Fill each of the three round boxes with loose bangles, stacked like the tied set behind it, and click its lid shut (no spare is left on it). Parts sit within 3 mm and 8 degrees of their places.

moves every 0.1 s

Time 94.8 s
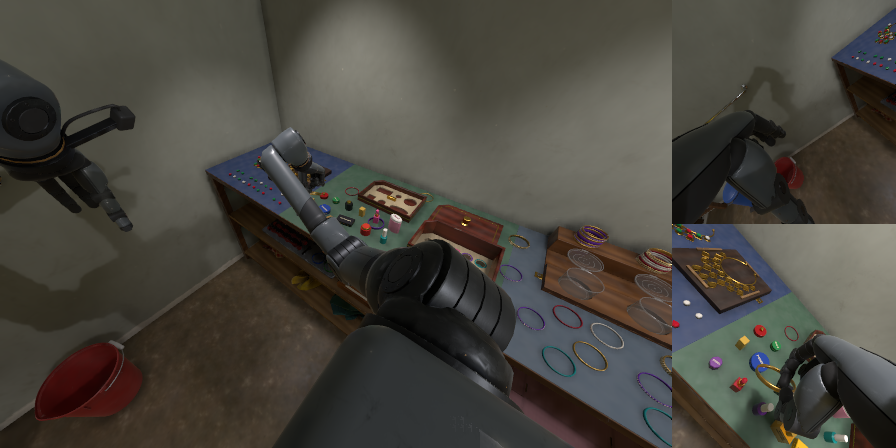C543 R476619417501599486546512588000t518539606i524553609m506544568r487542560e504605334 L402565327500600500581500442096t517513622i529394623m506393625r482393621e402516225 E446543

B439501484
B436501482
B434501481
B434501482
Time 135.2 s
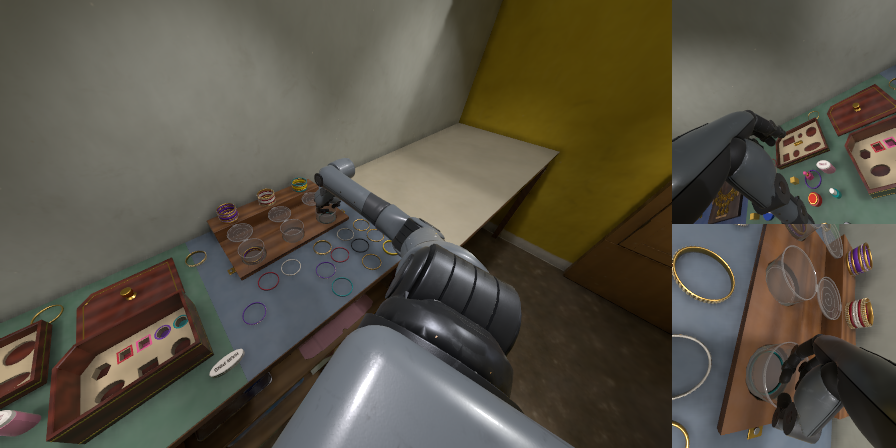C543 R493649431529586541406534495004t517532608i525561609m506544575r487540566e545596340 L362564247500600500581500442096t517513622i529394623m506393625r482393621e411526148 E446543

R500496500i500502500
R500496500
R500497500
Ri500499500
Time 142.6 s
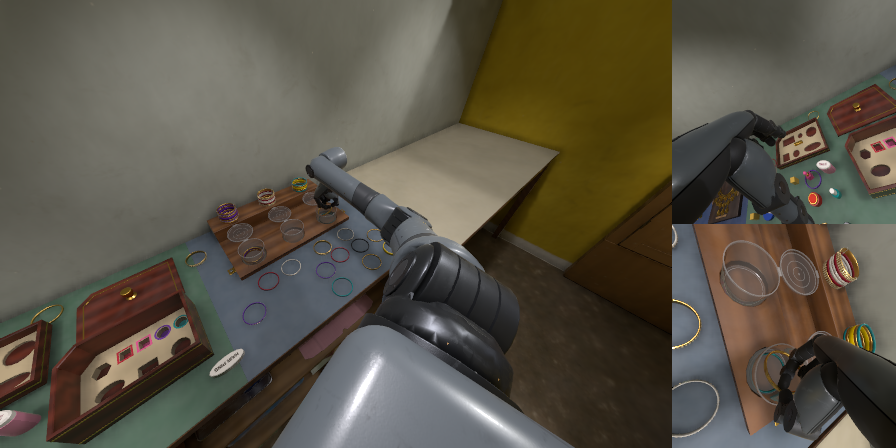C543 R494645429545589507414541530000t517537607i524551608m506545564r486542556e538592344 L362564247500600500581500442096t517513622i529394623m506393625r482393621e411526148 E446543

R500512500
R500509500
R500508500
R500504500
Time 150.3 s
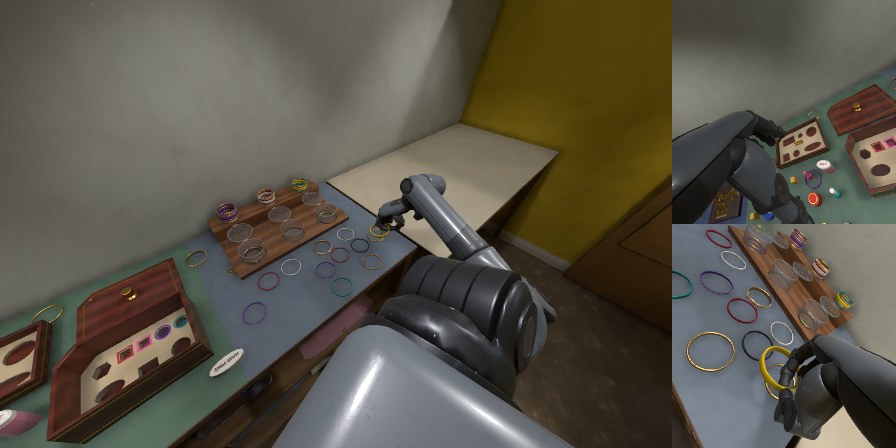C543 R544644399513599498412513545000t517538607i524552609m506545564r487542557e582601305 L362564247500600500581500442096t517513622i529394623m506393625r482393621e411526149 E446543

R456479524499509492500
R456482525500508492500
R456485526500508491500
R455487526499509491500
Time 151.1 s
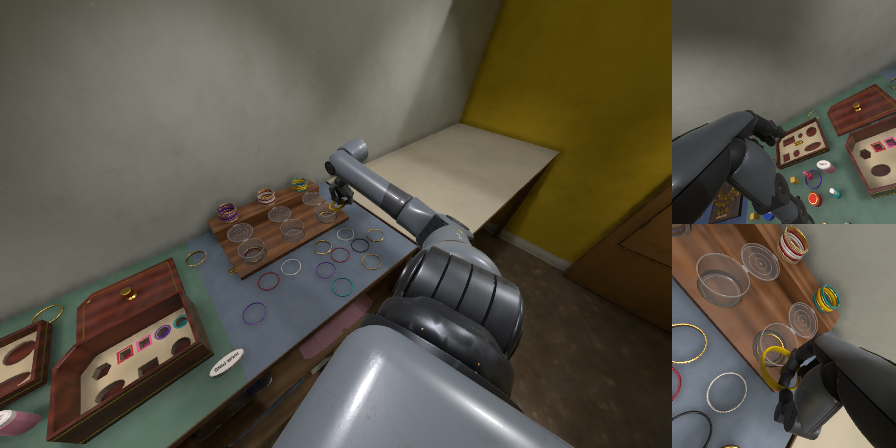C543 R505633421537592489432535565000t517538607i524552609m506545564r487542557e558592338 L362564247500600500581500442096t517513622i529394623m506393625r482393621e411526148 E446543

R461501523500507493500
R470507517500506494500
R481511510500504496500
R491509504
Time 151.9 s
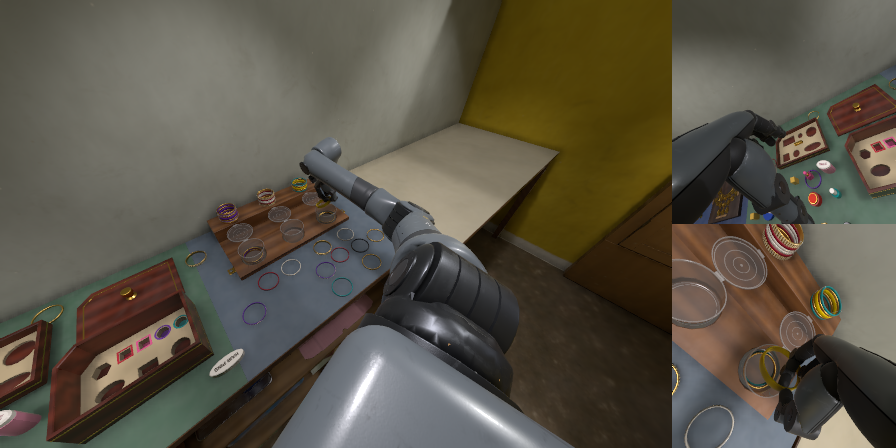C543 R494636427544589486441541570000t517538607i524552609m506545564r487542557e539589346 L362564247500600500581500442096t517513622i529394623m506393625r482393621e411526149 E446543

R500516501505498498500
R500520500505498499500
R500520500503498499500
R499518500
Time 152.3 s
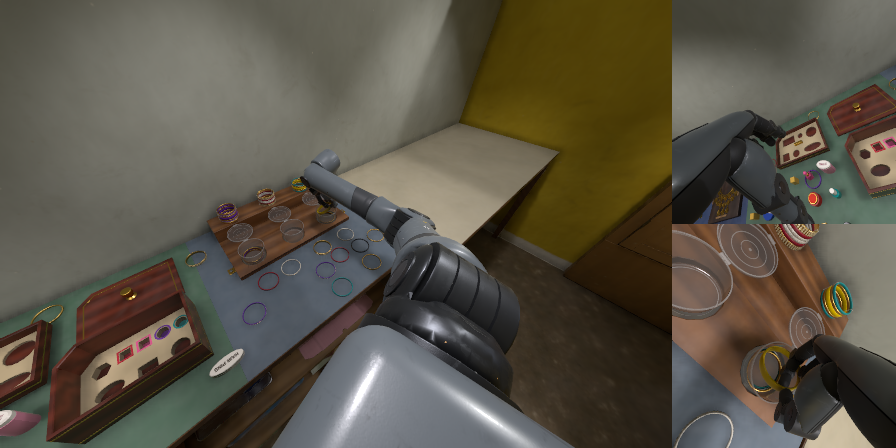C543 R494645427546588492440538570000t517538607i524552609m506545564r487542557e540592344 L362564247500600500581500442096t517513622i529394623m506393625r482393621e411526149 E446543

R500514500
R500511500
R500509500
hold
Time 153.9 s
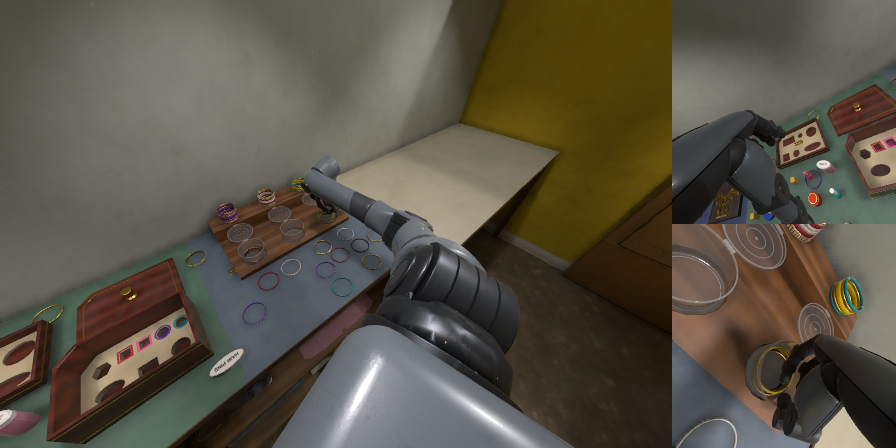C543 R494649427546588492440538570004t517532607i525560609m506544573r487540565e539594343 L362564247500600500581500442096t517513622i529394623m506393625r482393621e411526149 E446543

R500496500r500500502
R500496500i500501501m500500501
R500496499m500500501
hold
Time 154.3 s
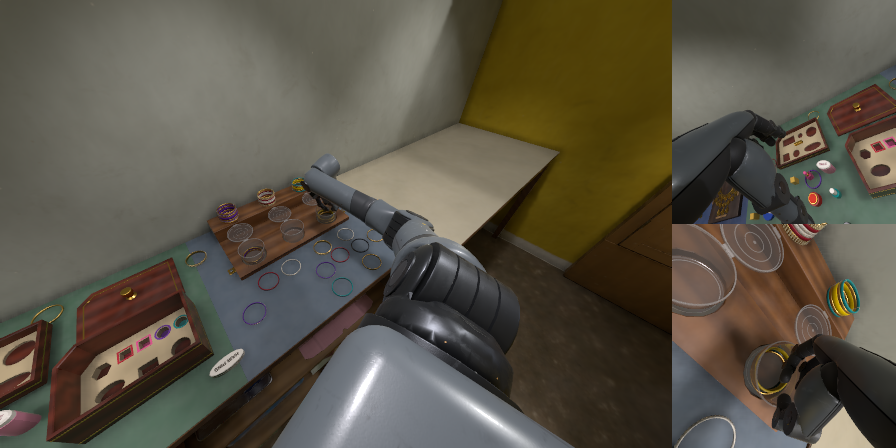C543 R494647427546588492440538570005t517531608i525561609m506544575r487540566e540593343 L362564247500600500581500442096t517513622i529394623m506393625r482393621e411526149 E446543

R500499500
R500500500
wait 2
R500496500
R501491499
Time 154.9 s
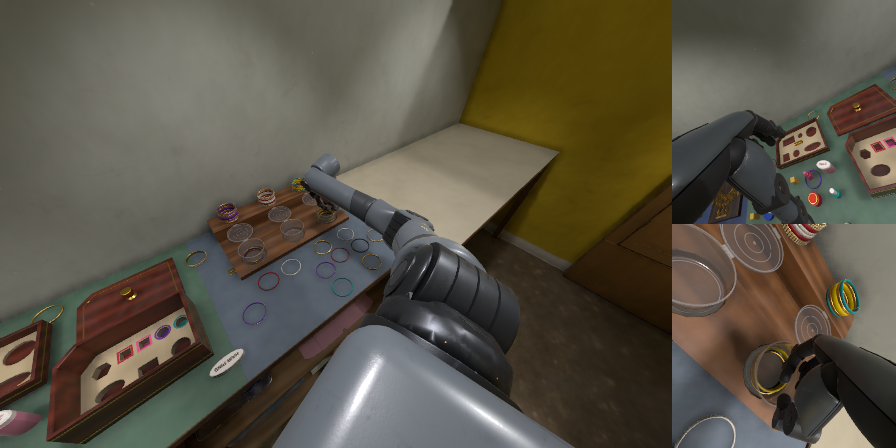C543 R494647427546588492440538570005t517531608i525561609m506544575r487540566e540593343 L362564247500600500581500442096t517513622i529394623m506393625r482393621e411526149 E446543

R507487496501501501500
R515486491501502502500
R526491485502505505500
R537498480503509509500
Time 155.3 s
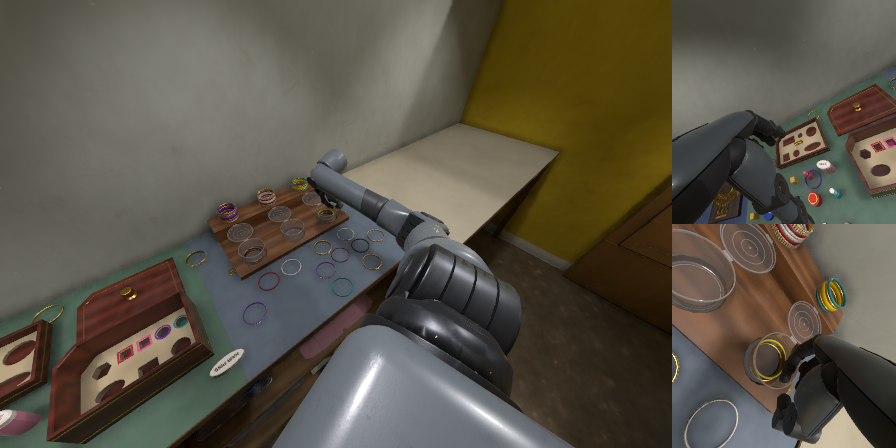C543 R500642423542590492441534573005t517531608i525561609m506544575r487540566e550593340 L362564247500600500581500442096t517513622i529394623m506393625r482393621e411526148 E446543

R541505477504510511500
R541509477505511511500
R541512477505511511500
R541514477504511511500
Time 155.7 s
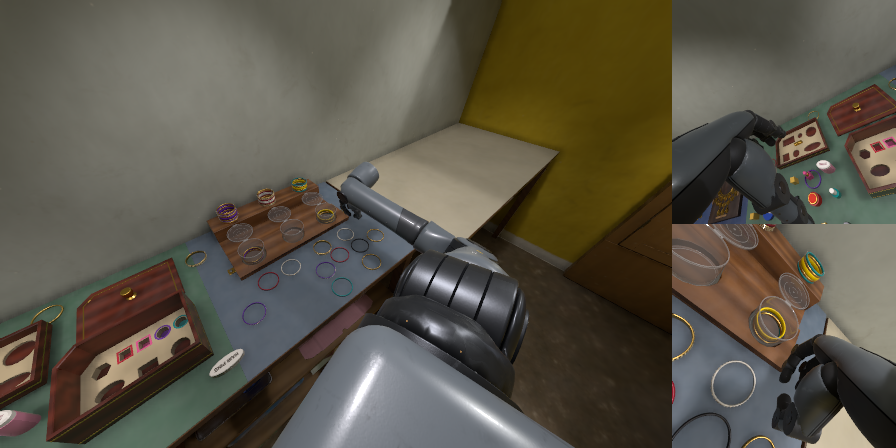C543 R517645414525597493449519584005t517531608i525561609m506544575r487540566e569599324 L362564247500600500581500442096t517513622i529394623m506393625r482393621e411526149 E446543

R541515477504511511500
R540515478504511511500
R538514480504510510500
R534513482504509508500
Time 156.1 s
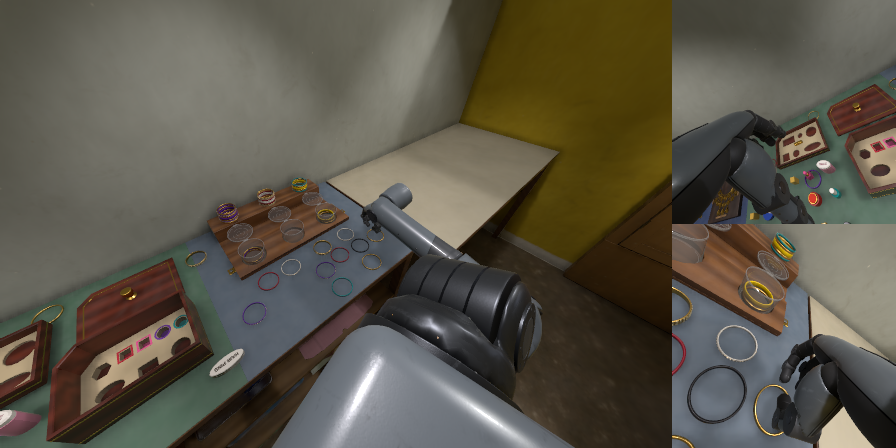C543 R535652405508600497462506592005t517531608i525561609m506544575r487540566e579604303 L362564247500600500581500442096t517513622i529394623m506393625r482393621e411526149 E446543

R526510485503507507500
R519508489502506505500
R509504494
hold
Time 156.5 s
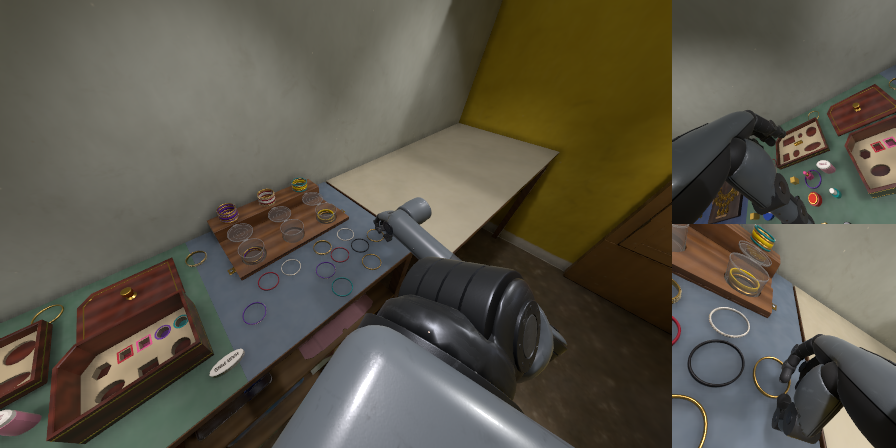C543 R543655400500600500470500595005t517531608i525561609m506544575r487540566e582606293 L362564247500600500581500442096t517513622i529394623m506393625r482393621e411526149 E446543

R500500501500500500500
R500501501
hold
hold
hold
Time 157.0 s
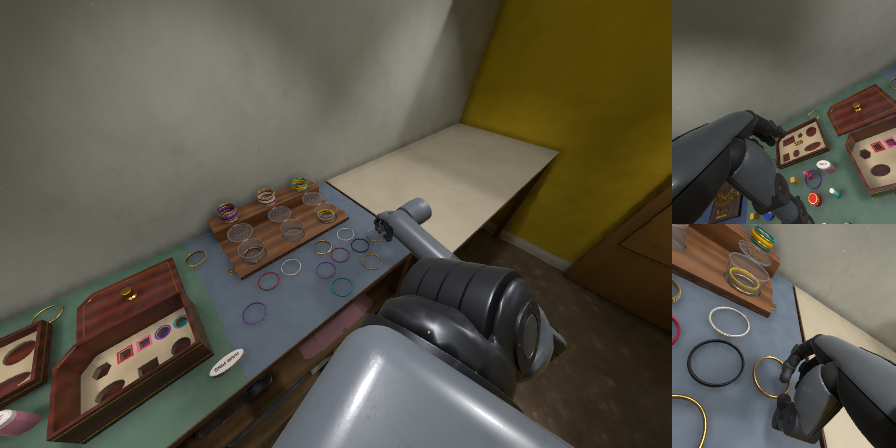C543 R543655400500600500470500595005t517531608i525561609m506544575r487540566e582606293 L362564247500600500581500442096t517513622i529394623m506393625r482393621e411526149 E446543

R499504499
R499513498
R500518497
R500517499
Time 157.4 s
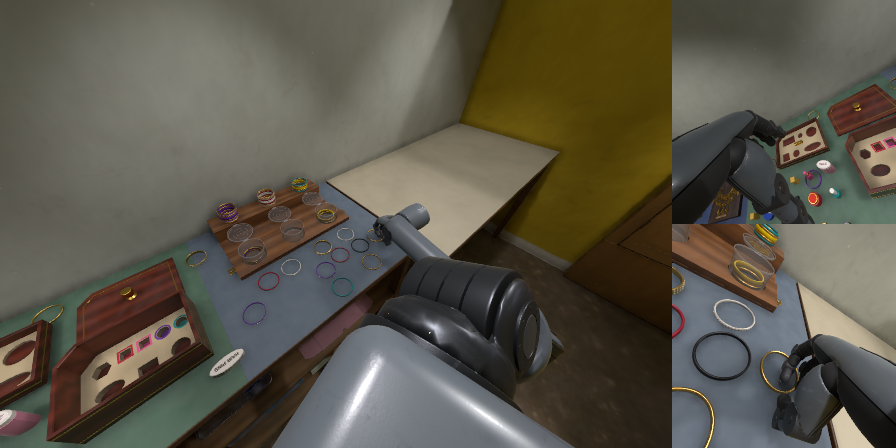C543 R543661399500600500469500595005t517531608i525561609m506544575r487540566e581607292 L362564247500600500581500442096t517513622i529394623m506393625r482393621e411526149 E446543

R500513500
R500508500
R500505500t500505500i499494500
R500504499
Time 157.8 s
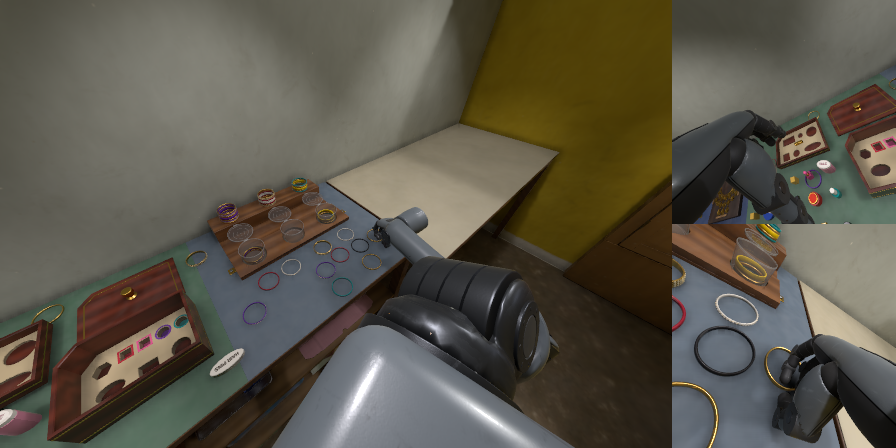C543 R543663400500600501469499595001t517534607i525558609m506544575r487540566e579608292 L362564247500600500581500442096t517513622i529394623m506393625r482393621e411526149 E446543

R500503500
R501502500t500502500i499495500
Rt500502500i499495500
Rt500503500
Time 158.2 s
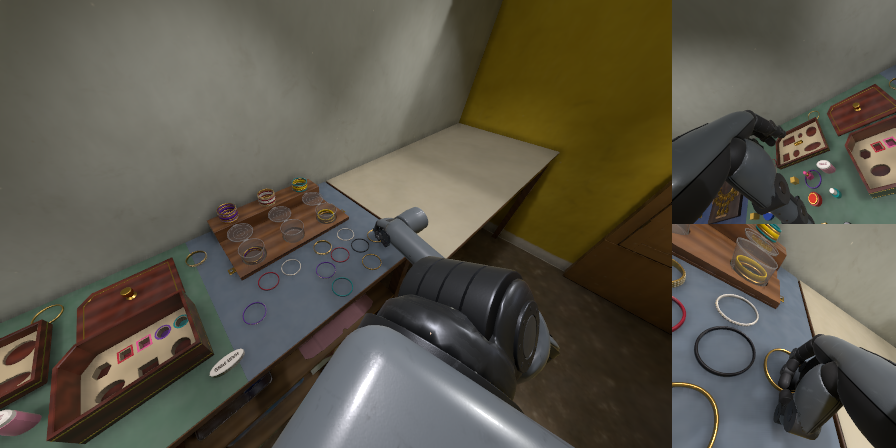C543 R543663399500600501469499595000t517537607i524552609m506544575r487540566e580608292 L362564247500600500581500442096t517513622i529394623m506393625r482393621e411526149 E446543

Rt500499500i500499500
Rt501501499i500498498m500500499
Rt501503498i500496497m500500497r500500497
Rt501504498
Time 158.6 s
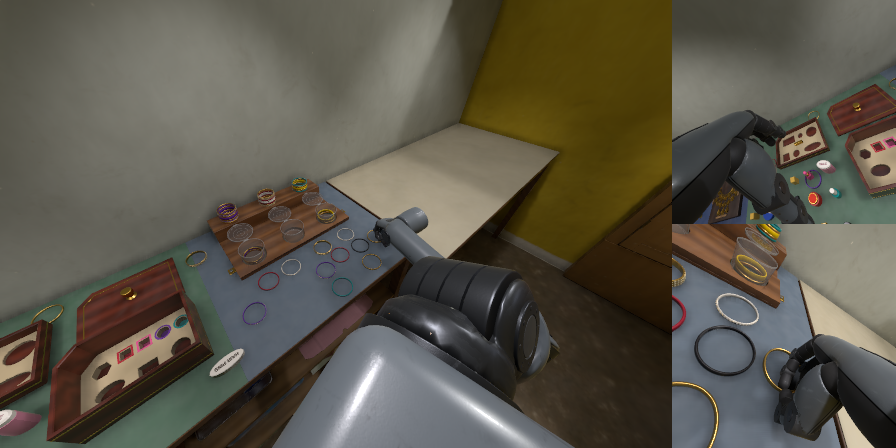C543 R543663399500600500469500595000t517537607i524552608m506544573r487540565e580608292 L362564247500600500581500442096t517513622i529394623m506393625r482393621e411526149 E446543

Ri500496498m500500497r500500497
Rm500500497r500500497
Rm500500497r500500497
Rm500500497r500500497
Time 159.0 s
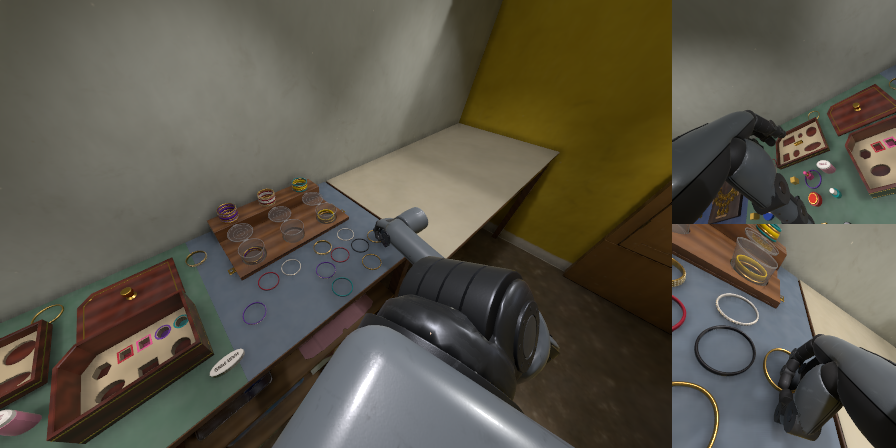C543 R543663399500600500469500595000t517537607i524552608m506544569r487540561e580608292 L362564247500600500581500442096t517513622i529394623m506393625r482393621e411526149 E446543

hold
Rm500500497r500501497
hold
R500496500m500500497r500501498
R499487500
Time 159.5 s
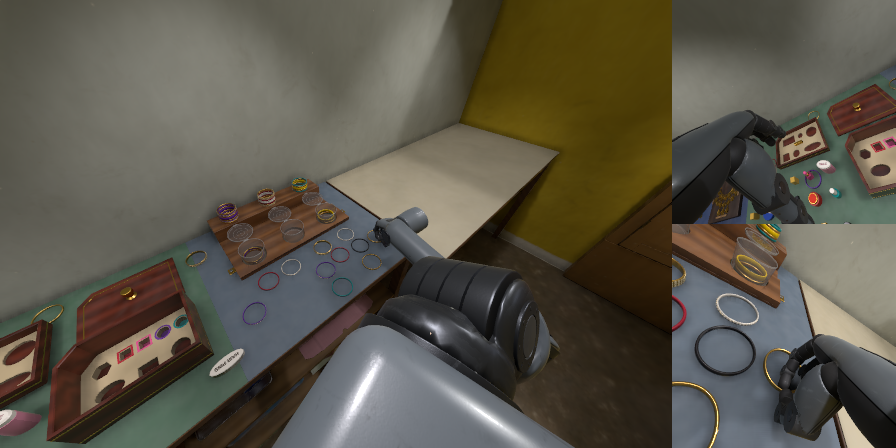C543 R543663399500600500469500595000t517537607i524552608m506544566r487541558e580608292 L362564247500600500581500442096t517513622i529394623m506393625r482393621e411526149 E446543

R494477504499497499500t501505499m500501498r500501499
R487469507497492497500
R479467512496488494500
R471468518496486493500
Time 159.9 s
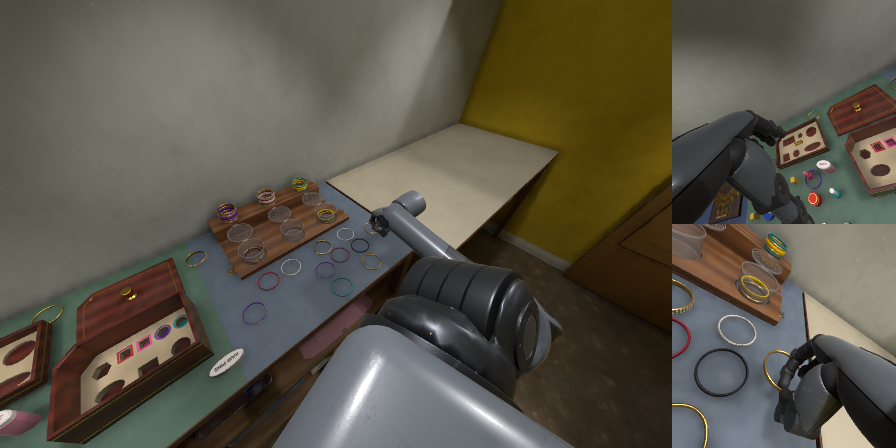C543 R538651402505600497460505591000t517538607i524552609m506545564r487542557e582603300 L362564247500600500581500442096t517513622i529394623m506393625r482393621e411526149 E446543

R465471521495486493500
R462476522495486493500i500495497
R460480524495485493500
R459483524495485493500
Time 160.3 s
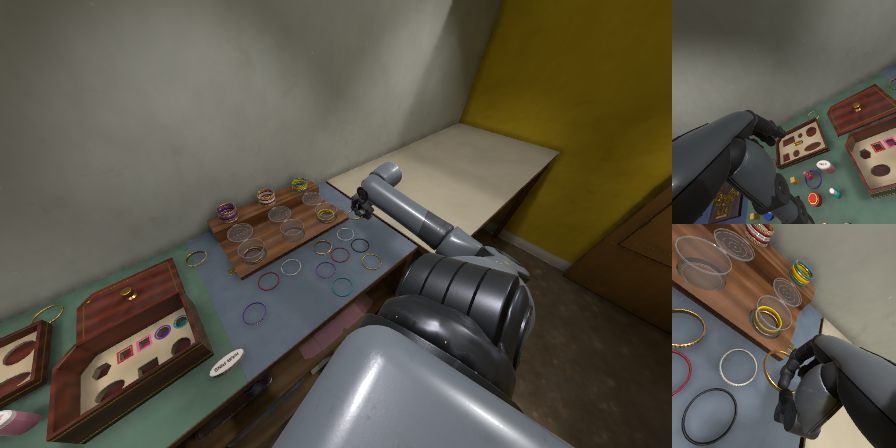C543 R522640411517598492442516580000t517538607i524552609m506545564r486542557e575596321 L362564247500600500581500442096t517513622i529394623m506393625r482393621e411526149 E446543

R459486525495486493500
R458489525495486494500
R459492525496486494500
R462497523497487494500
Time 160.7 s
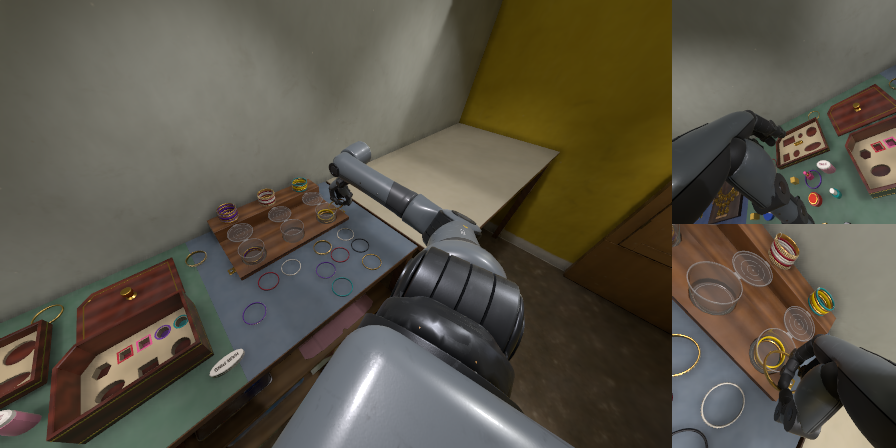C543 R504635422529595489429529564000t517538607i524552609m506545564r486542557e558588340 L362564247500600500581500442096t517513622i529394623m506393625r482393621e411526148 E446543

R470503518498490495500
R479508512498492497500
R488509506499494498500
hold
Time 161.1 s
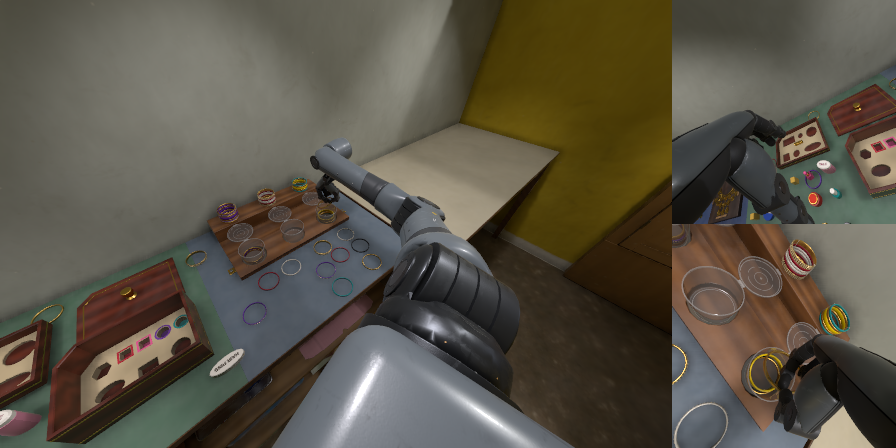C543 R494638428537592490423536553000t517538607i524552609m506545564r486542557e543586346 L362564247500600500581500442096t517513622i529394623m506393625r482393621e411526148 E446543

hold
hold
hold
R500509500500501501500
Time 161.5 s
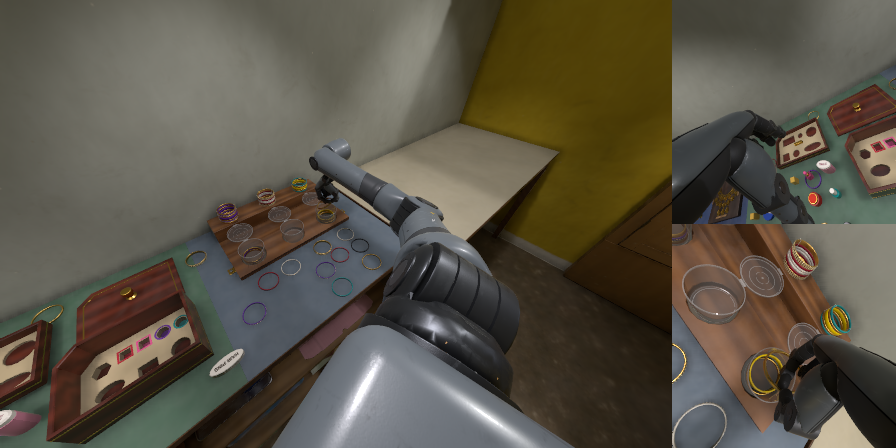C543 R494638428537593491423536553000t517538607i524552609m506545564r486542557e543586346 L362564247500600500581500442096t517513622i529394623m506393625r482393621e411526149 E446543

R501518499501501502500
R501520499
R500517500
R500513500
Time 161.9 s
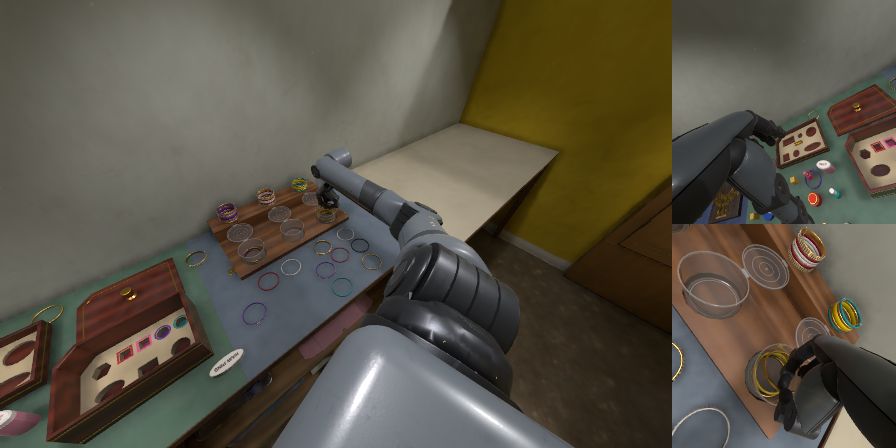C543 R494646428535593491423534554000t517538607i524552609m506545564r486542557e543589345 L362564247500600500581500442096t517513622i529394623m506393625r482393621e411526148 E446543

R500509499
R500505499
Rt501503498i500496498
Rt500501499i500499499
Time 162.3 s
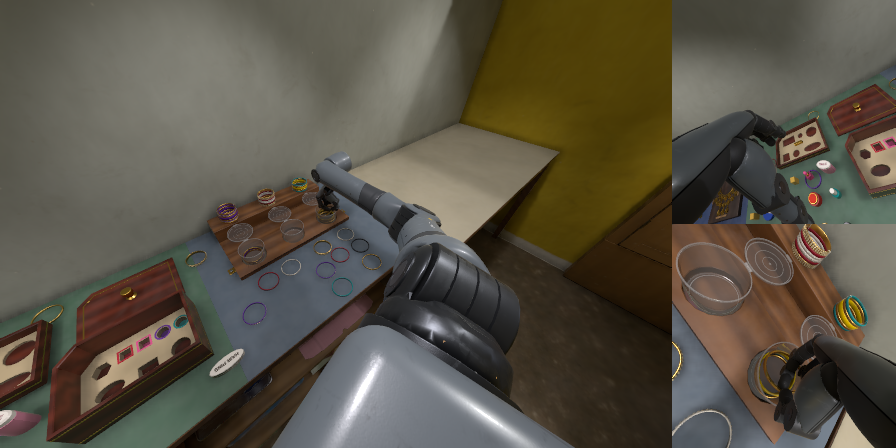C543 R494648427535593491423534554000t517538607i524552609m506545564r486542557e543590345 L362564247500600500581500442096t517513622i529394623m506393625r482393621e411526149 E446543

R500499500t500499500i500501500
Rt500499500i500502500
Rt500498500i500502500
Rt500493500i501508500m500499504r500499504
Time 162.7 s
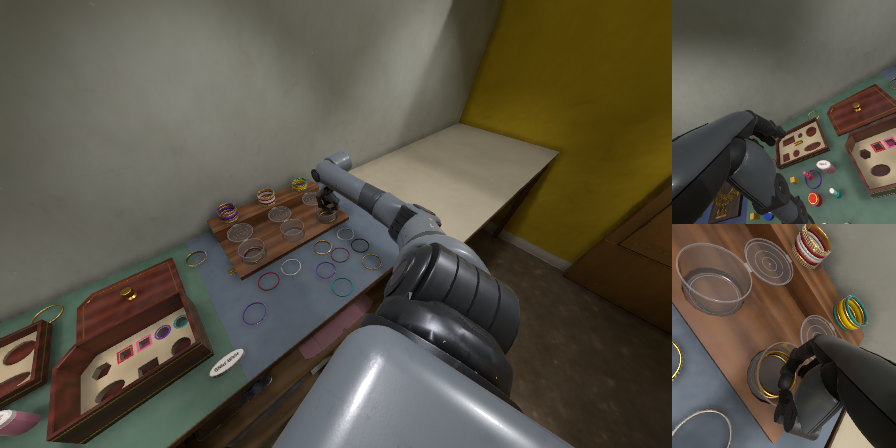C543 R494648427535593491423534554000t517537607i525553609m506545564r486542557e543590345 L362564247500600500581500442096t517513622i529394623m506393625r482393621e411526149 E446543

Rt500495500m500498507r500498506
Rm500498508r500498507
Rm500500506r500499505
Ri500501500m500501504r500500504
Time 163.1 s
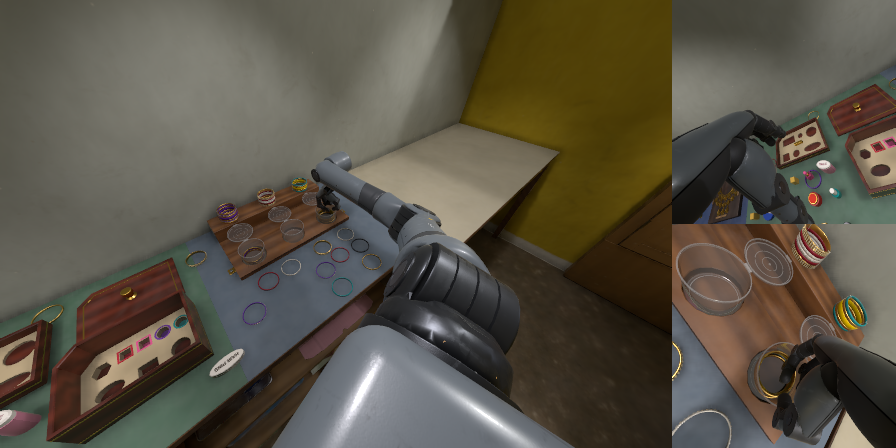C543 R494648427535593491423534554003t517532607i525560609m506543572r487540564e543590345 L362564247500600500581500442096t517513622i529394623m506393625r482393621e411526149 E446543

hold
R500498500
R500497500m500500501
R500496500
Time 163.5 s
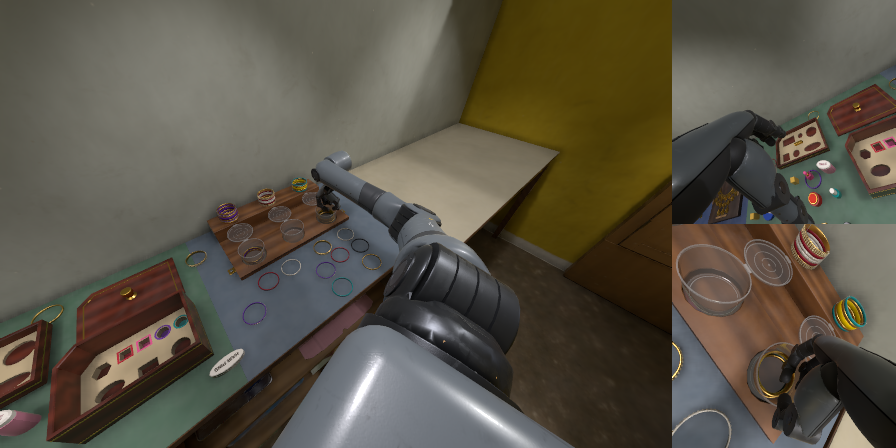C543 R494647427535593491423534554004t517532607i525561609m506544574r487540566e543590345 L362564247500600500581500442096t517513622i529394623m506393625r482393621e411526149 E446543

R500495500
hold
hold
hold
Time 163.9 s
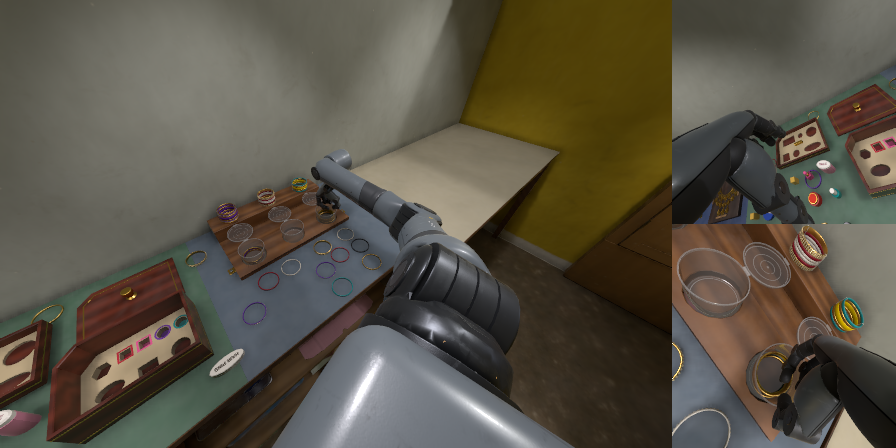C543 R494646428535593491423534554004t517532607i525561609m506544575r487540566e543589345 L362564247500600500581500442096t517513622i529394623m506393625r482393621e411526149 E446543

R500496500
R501492498
R503487490500499500500
R505485479500497501500
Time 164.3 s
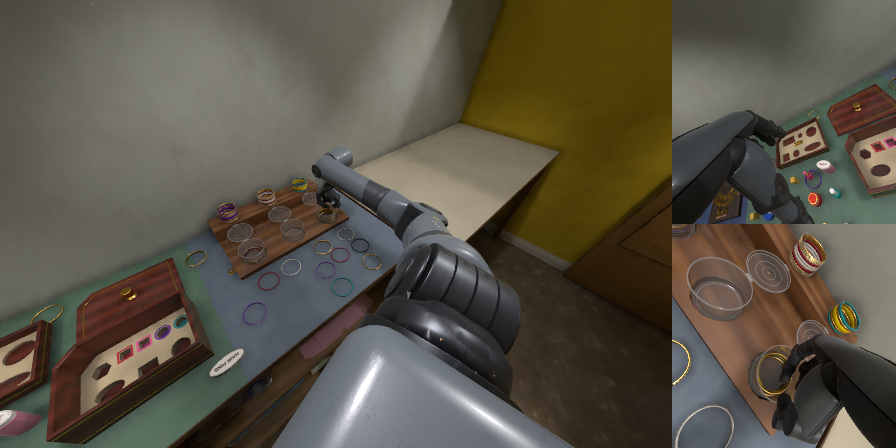C543 R495642425535593492422534553004t517532607i525561609m506544575r487540566e546589344 L362564247500600500581500442096t517513622i529394623m506393625r482393621e411526148 E446543

R508491464500493504500
R511499452499489506500
R513504448499488507500
R513507447499487508500
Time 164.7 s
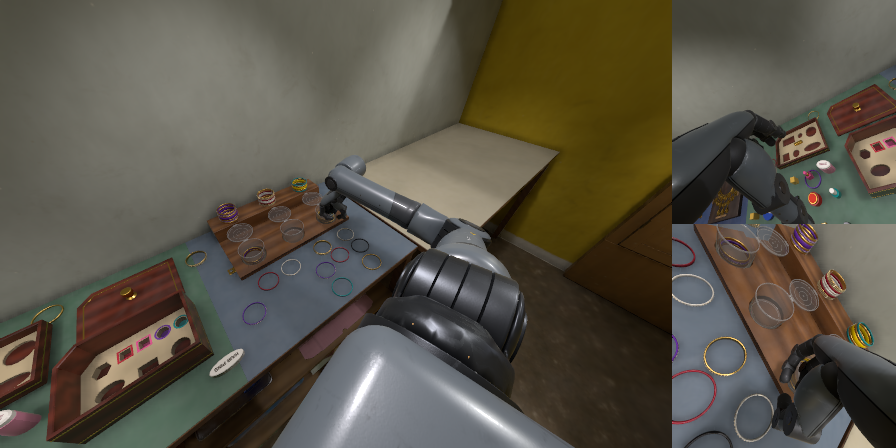C543 R500642405527596497412526540004t517532607i525561609m506544575r487540566e564591334 L362564247500600500581500442096t517513622i529394623m506393625r482393621e411526149 E446543

R512510447498487508500
R512511448498487508500
R513513448498487508500
R513513448499487508500
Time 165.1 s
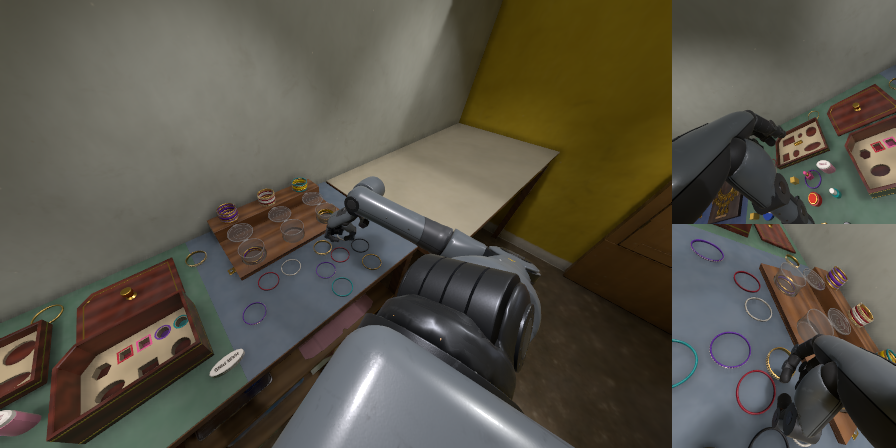C543 R505647382516599500403515521004t517532607i525561609m506544575r487540566e580594317 L362564247500600500581500442096t517513622i529394623m506393625r482393621e411526149 E446543

R512514449499487507500
R512514450499488507500
R512513452498488507500
R511512457498489507500
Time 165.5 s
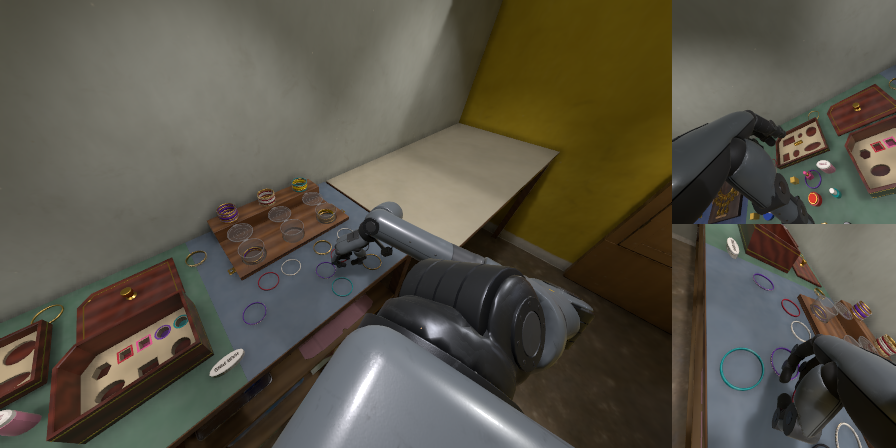C543 R510652361505600501400505503004t517532607i525561609m506544575r487540566e589595299 L362564247500600500581500442096t517513622i529394623m506393625r482393621e411526149 E446543

R508510465499491506500
R506508475499494504500
R503504487499497502500
R501502496
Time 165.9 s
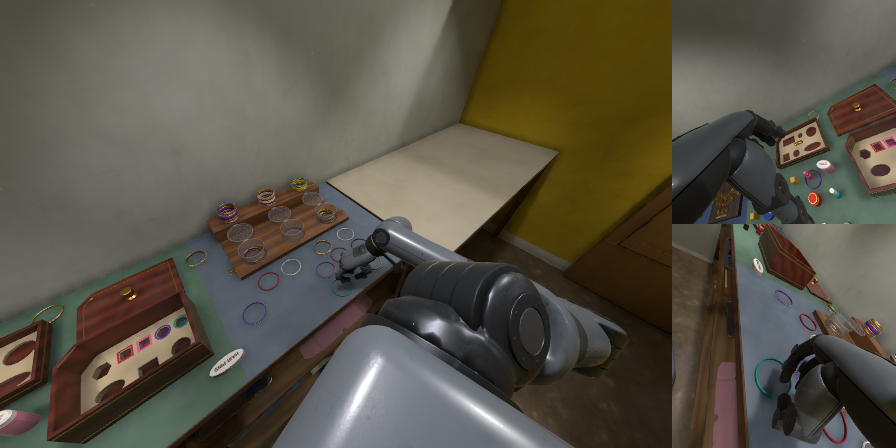C543 R512655352500600500400500495004t517532607i525561609m506544575r487540566e592594289 L362564247500600500581500442096t517513622i529394623m506393625r482393621e411526149 E446543

hold
R500500500
R500501500
R501508501
R501516502
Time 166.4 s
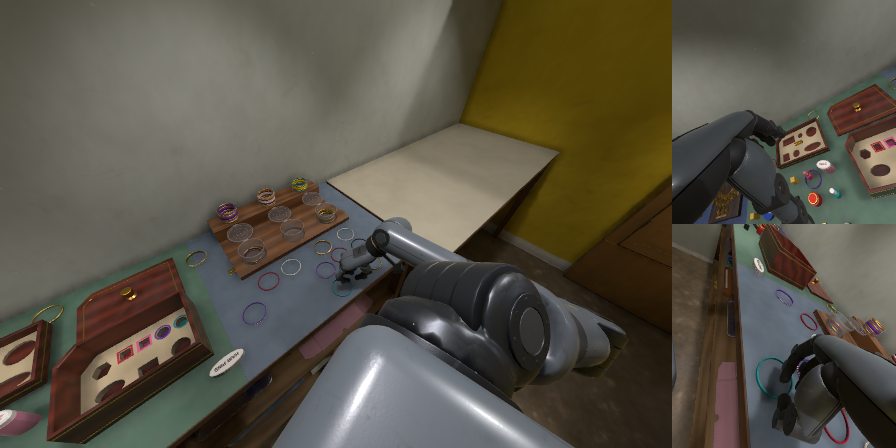C543 R512656352500600500400500495004t517532607i525561609m506544575r487540566e592594289 L362564247500600500581500442096t517513622i529394623m506393625r482393621e411526149 E446543

R501518502
R500515501
R500510500
R500506500t501503500i500497500
